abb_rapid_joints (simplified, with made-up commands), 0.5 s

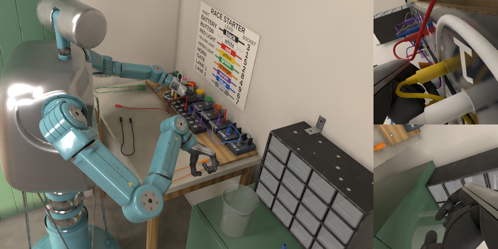R joints 50 32 -54 117 12 -103 35, 501 -199 134, 7 -42 -91, 99 16 0, 12, tips 18 28 107, 17 66 108, 6 44 75. L joints 34 47 -25 56 130 -34 -159, 633 464 63, 88 22 -43, -26 96 -4, 0, tips 17 -35 106, 20 -56 109, 7 -45 62. Torso joints 316. Base. Camera 153 -1061 994, 24 78 -58, 97 -23 9
T_ROB_R: MoveAbsJ [49.8,31.8,-53.9,117.2,11.6,-102.9,34.6], v10, fine, tool0;
T_ROB_R: g_MoveTo 11.5;
T_ROB_R: Set_thumb [17.7,28.3,106.6];
T_ROB_R: Set_index [17.3,66.0,107.8];
T_ROB_R: Set_middle [6.4,43.8,74.6];
T_ROB_L: MoveAbsJ [33.7,47.2,-25.0,55.9,130.4,-34.5,-158.7], v10, fine, tool0;
T_ROB_L: g_MoveTo 0.4;
T_ROB_L: Set_thumb [16.6,-35.1,106.3];
T_ROB_L: Set_index [19.8,-56.0,108.8];
T_ROB_L: Set_middle [6.7,-45.0,62.4];
Set_torso [315.6];
Set_base [0.0,0.0,0.0];

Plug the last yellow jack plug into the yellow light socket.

T_ROB_R: MoveAbsJ [49.8,31.9,-53.8,117.4,11.6,-103.0,34.6], v10, fine, tool0;
T_ROB_R: g_MoveTo 11.7;
T_ROB_R: Set_thumb [17.4,27.5,106.2];
T_ROB_R: Set_index [17.1,66.0,107.5];
T_ROB_L: MoveAbsJ [33.4,47.5,-24.9,56.8,130.2,-34.0,-158.3], v10, fine, tool0;
T_ROB_L: g_MoveTo 0.0;
T_ROB_L: Set_thumb [18.8,-48.6,99.2];
T_ROB_L: Set_index [21.3,-43.5,100.2];
T_ROB_L: Set_middle [6.7,-44.5,63.0];
Set_base [0.0,-0.1,0.0];
